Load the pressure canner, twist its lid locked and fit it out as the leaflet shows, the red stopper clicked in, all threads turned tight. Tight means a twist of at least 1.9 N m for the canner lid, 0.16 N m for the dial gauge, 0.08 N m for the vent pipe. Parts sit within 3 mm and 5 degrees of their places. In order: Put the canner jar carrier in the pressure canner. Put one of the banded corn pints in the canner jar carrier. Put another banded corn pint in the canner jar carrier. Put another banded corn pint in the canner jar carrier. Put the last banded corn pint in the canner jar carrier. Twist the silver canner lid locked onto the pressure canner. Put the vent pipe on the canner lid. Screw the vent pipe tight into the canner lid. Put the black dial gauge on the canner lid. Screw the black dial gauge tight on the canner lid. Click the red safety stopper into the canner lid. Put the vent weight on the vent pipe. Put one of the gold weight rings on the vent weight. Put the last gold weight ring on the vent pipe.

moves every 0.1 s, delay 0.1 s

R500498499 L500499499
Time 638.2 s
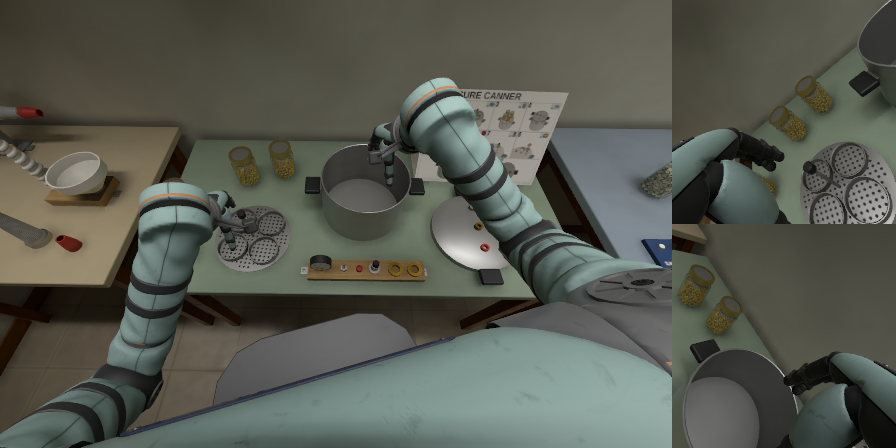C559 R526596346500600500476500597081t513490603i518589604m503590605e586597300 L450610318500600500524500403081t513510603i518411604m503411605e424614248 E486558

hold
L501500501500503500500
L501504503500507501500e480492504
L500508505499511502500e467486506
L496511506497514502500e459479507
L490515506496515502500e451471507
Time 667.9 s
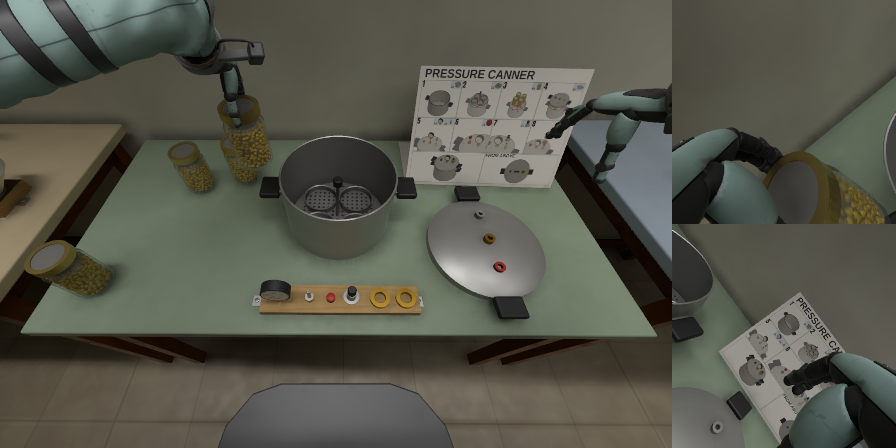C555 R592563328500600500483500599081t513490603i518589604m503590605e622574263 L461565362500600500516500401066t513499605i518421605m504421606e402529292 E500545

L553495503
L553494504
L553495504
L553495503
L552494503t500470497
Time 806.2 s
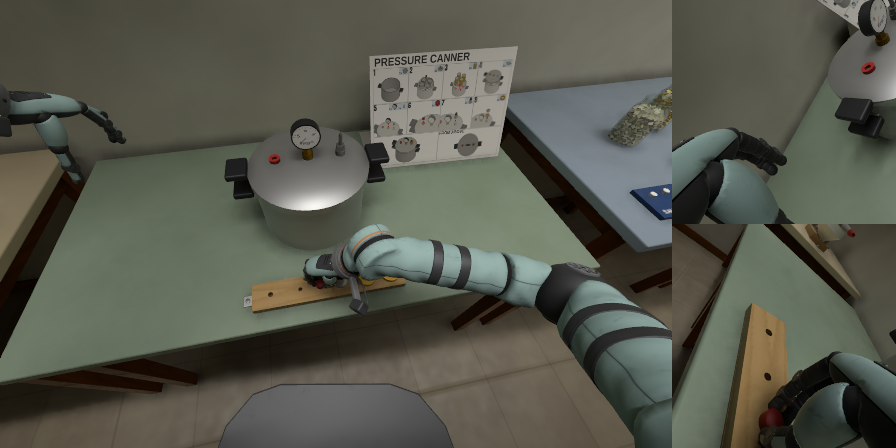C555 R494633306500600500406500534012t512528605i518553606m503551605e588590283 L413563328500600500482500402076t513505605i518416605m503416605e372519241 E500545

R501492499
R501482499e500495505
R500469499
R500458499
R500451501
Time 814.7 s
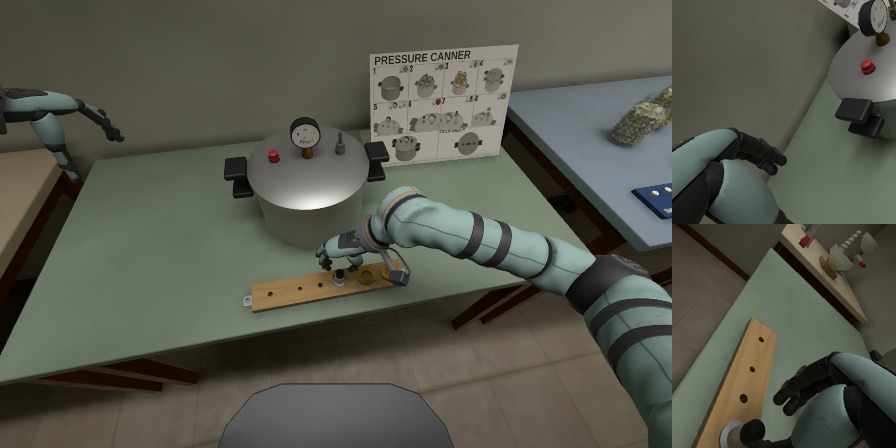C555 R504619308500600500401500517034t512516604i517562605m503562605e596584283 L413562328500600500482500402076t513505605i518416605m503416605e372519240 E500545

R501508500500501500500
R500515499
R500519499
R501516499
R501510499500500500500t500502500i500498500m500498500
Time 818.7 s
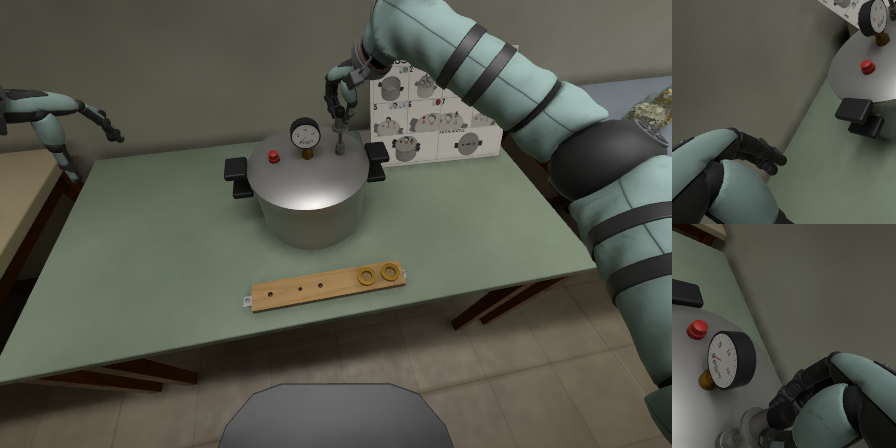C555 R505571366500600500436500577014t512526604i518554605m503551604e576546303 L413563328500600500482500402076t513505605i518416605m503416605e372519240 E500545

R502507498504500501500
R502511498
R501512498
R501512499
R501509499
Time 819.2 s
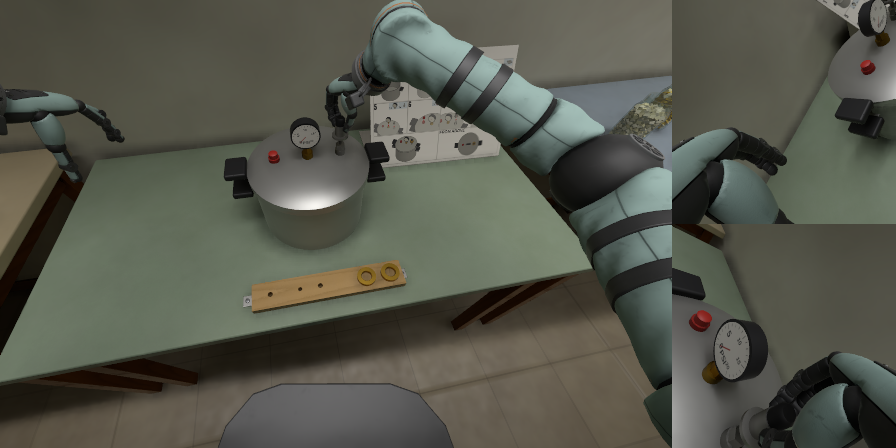C555 R505577366499600505436496577014t512526604i518554605m503551604e578551303 L413563328500600500482500402076t513505605i518416605m503416605e372519240 E500545

R501505499
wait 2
Rt502508498i500493498
Rt501503500i500498500m500499500
Rt500499500i500501500m500501500
Rt500499500i500501500m500502500
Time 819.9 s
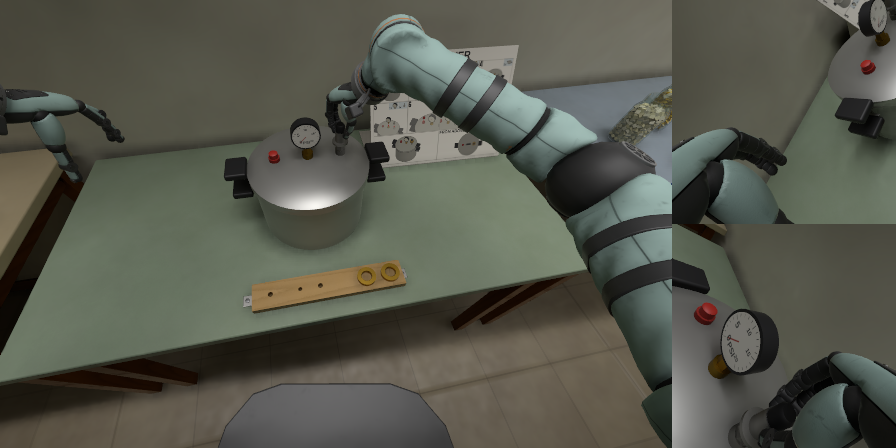C555 R505580366499600505436496577014t512526604i518554605m503551604e578552302 L413563328500600500482500402076t513505605i518416605m503416605e372519240 E500545

Rt500498500i500502500m500503500
R501498498t500498500i500502500m500503500
R501492498t500494500i500506500m500507500
R502483497501499500500m500507501
R506472490500498500500t501495500m500506501
R511467480499496500500
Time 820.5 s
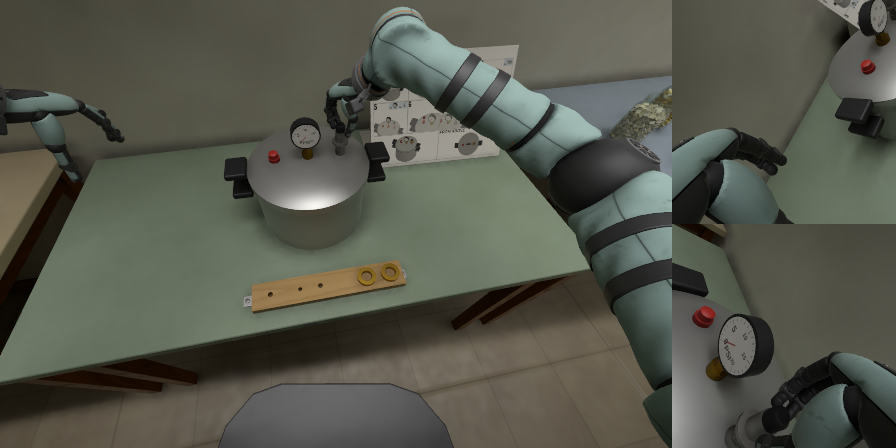C555 R506577365499600505436495576026t512520604i518560605m503558604e579551302 L413563328500600500482500402076t513505605i518416605m503416605e372519240 E500545

R517483468499494500500t501493500i500506500m500507500
R522503459499493500500t500488500i500511500m500512500e534511487
R524517457498492500500t500488500i500511500
R524524458498492500500
R523526458498492499500
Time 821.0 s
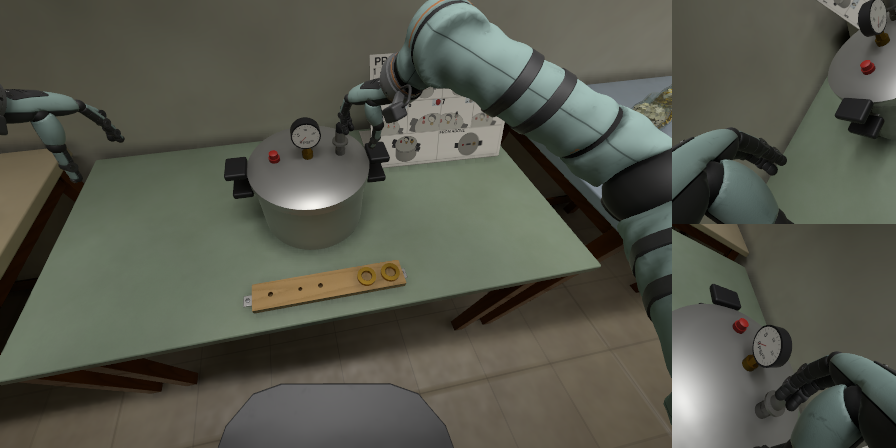C555 R514573348499600504428496569049t513509604i518570605m503570605e594551297 L413563328500600500482500402076t513505605i518416605m503416605e372519240 E500545

R522526458498492499500
R521529460498492500500
R520532462498492500500
R519536465498493499500
R516540469498494499500
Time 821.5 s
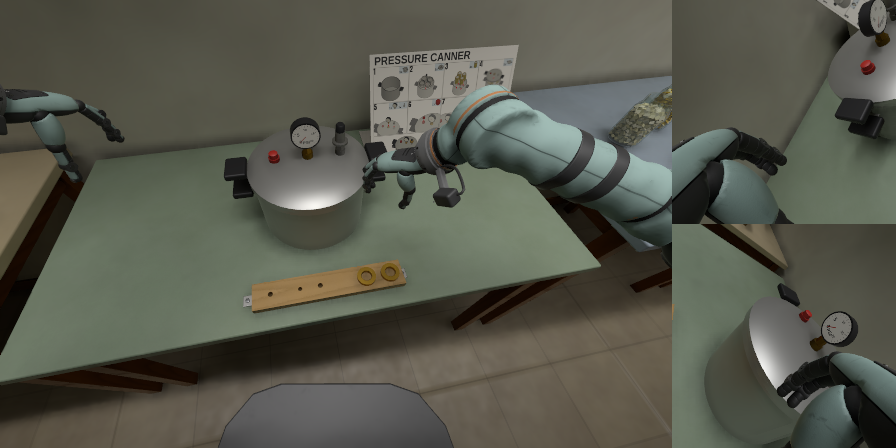C555 R526589327499600502418498558055t513505604i518573605m503572605e611560283 L412563328500600500482500402076t513505605i518416605m503416605e372519240 E500545

R513544475499495499500
R510547480499496500500
R507547486e503530479
R505544491500499500500e498529482
R503533495500499499500
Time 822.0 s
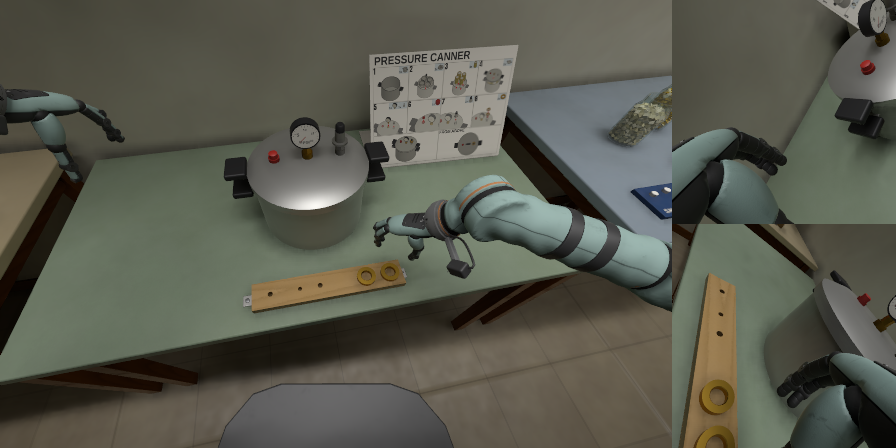C555 R532614314499600500414499551055t513505604i518573605m503572605e618574270 L412562328500600500482500402076t513505605i518416605m503416605e372519240 E500545

R501520497
R501509499
R500501499
hold
hold
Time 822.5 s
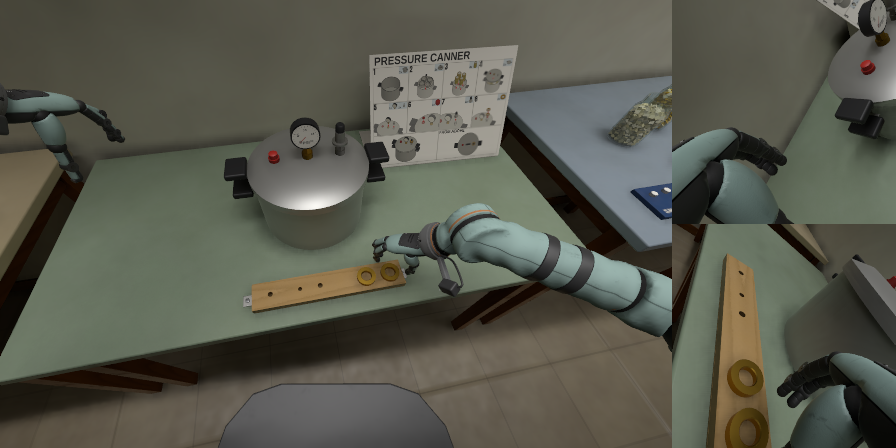C555 R533625313500600500413500550055t513505604i518573605m503572605e617580266 L412563328500600500482500402076t513505605i518416605m503416605e372519240 E500545

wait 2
R500502499
R500507499
R501513499500500501500
R501517500
R500514499
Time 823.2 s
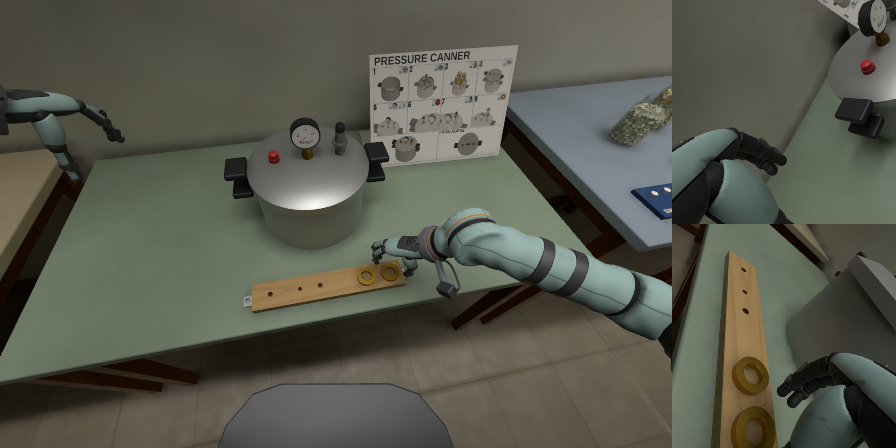C555 R533628313500600500413500550055t513505604i518573605m503572605e617582265 L413563328500600500482500402076t513505605i518416605m503416605e372519240 E500545

R500509499t500505500i500497500m500497500
R500504499t500510500i500491500m500492500
R501500499500501500500t500513500i500488500m500488500
R501499499t500503500i500499500m501500500
R501499499500500500500t500506500i500498500m501500500
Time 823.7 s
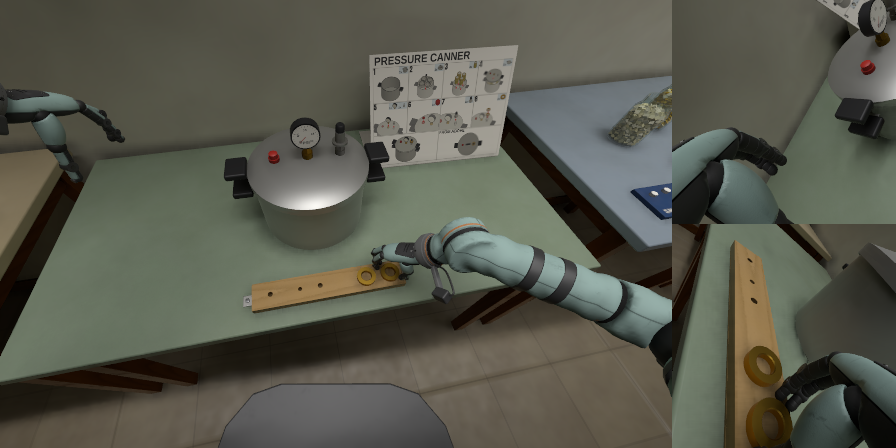C555 R533633313500600500414500551040t513513604i518566605m503566605e616585264 L413563328500600500482500402076t513505605i518416605m503416605e372519240 E500545

Rt501510499i499496499m500500499
Rt501512498i499493499m500497499
Rt501512498i500491499m500495499
Rt500509499i500492499m500496500
R500497499t500507499i500494499m500497500
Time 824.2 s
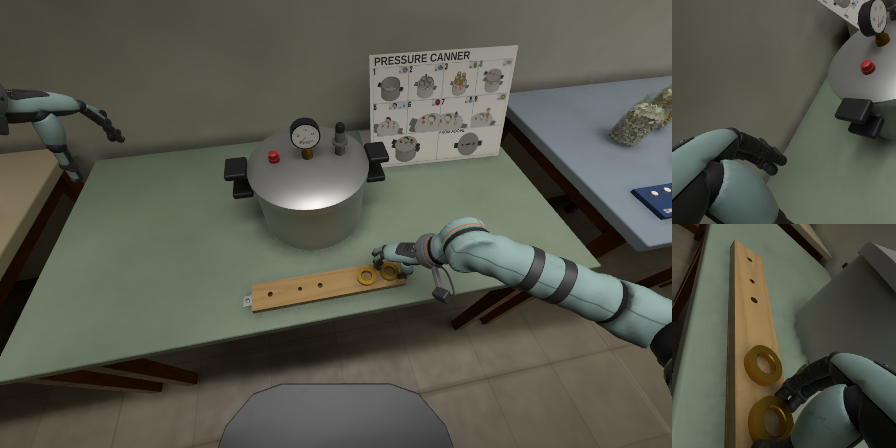C555 R533633313500600500414500551036t513517604i518565605m503565605e616585264 L412563328500600500482500402076t513505605i518416605m503416605e372519240 E500545

R500491499
R500482500
R499467501
R498454504
R496448508t500510498i499493499
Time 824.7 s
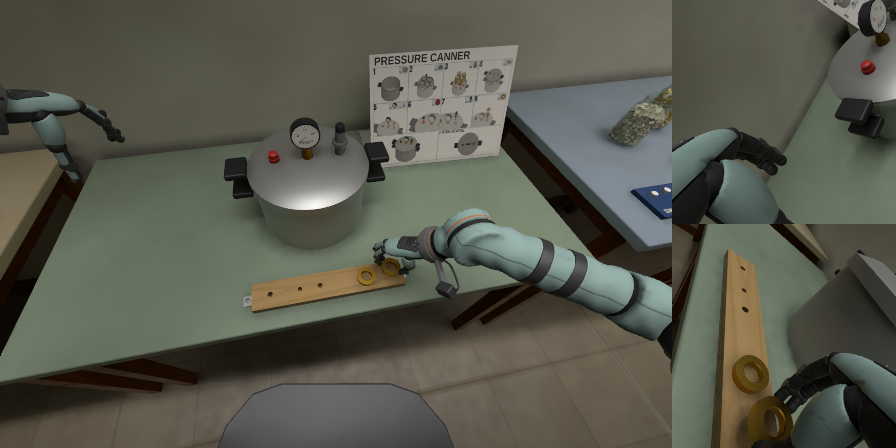C555 R533625313500600500414500551036t513516604i518565605m503565605e617580266 L412563328500600500482500402076t513505605i518416605m503416605e372519240 E500545

R493447512500501500500t501511498m500497499
R490448518500502500500t501512498i500492499
R488451523500502500500i500492499m500496499
R485456527500503500500e480481528
R482459531500503500500
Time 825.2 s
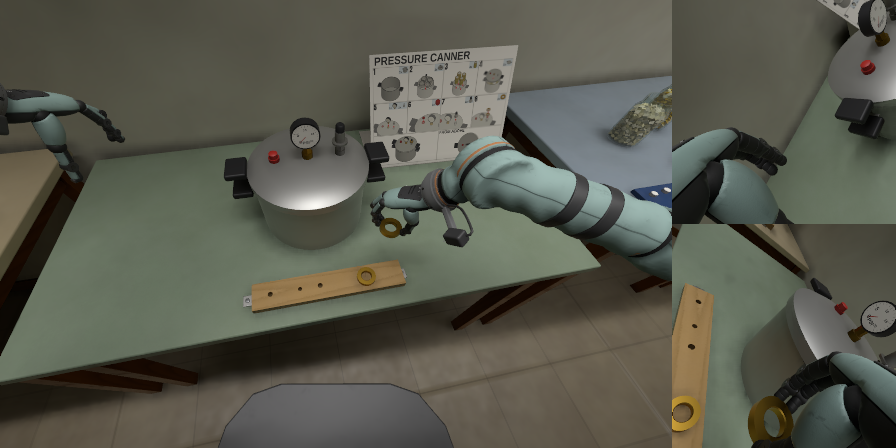C555 R528598322500600500415500553036t513516604i518565605m503565605e614564279 L412563328500600500482500402076t513505605i518416605m503416605e372519240 E500545

R481462535500503501500
R480465537500504501500
R479468538501504500500
R479469539501504500500
R479469539501504500500
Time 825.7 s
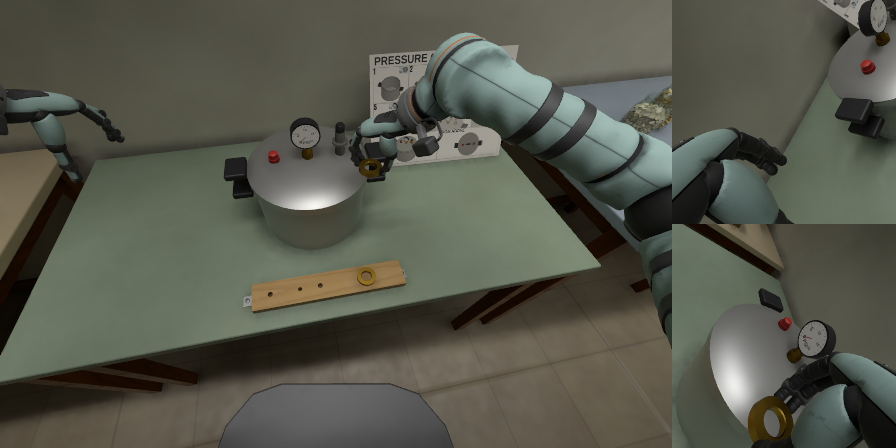C555 R517578342500600499419500558036t513516604i518565605m503565605e598554294 L413563328499600500482500402076t513505605i518416605m503416605e372519240 E500545

R480471539501504501500
R481481538502504501500
R482493534502504500500
R490506520501503500500
R498513507
